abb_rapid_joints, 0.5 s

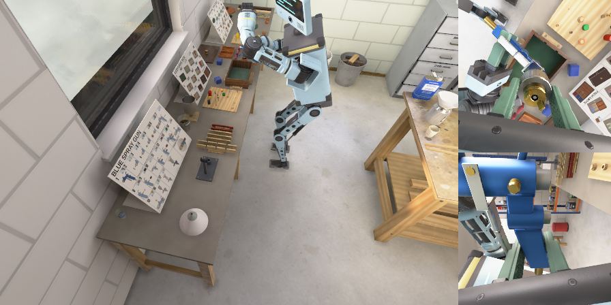R joints 44 40 -28 127 113 -54 -156, 359 -52 1045, -8 99 -8, 25 -6 -97, 28. L joints 130 -1 -76 76 104 -106 -168, 439 -70 1168, 0 -1 -100, 94 34 0, 44. Torso joints 439. Base. Camera 255 1608 2079, 10 -60 -79, -98 -18 1
T_ROB_R: MoveAbsJ [43.7,40.1,-27.6,127.0,112.9,-54.1,-155.5], vmax, fine, tool0;
T_ROB_R: g_MoveTo 28.4;
T_ROB_L: MoveAbsJ [130.4,-1.2,-76.0,76.4,104.5,-106.4,-168.0], vmax, fine, tool0;
T_ROB_L: g_MoveTo 43.7;
Set_torso [438.8];
Set_base [0.0,0.0,0.0];

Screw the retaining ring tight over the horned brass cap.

T_ROB_R: MoveAbsJ [43.6,40.1,-27.3,127.1,112.9,-53.9,-155.8], vmax, fine, tool0;
T_ROB_R: g_MoveTo 0.2;
T_ROB_L: MoveAbsJ [130.4,-1.3,-76.3,76.7,104.4,-106.5,-167.8], vmax, fine, tool0;
T_ROB_L: g_MoveTo 53.7;
Set_base [0.0,0.1,0.0];
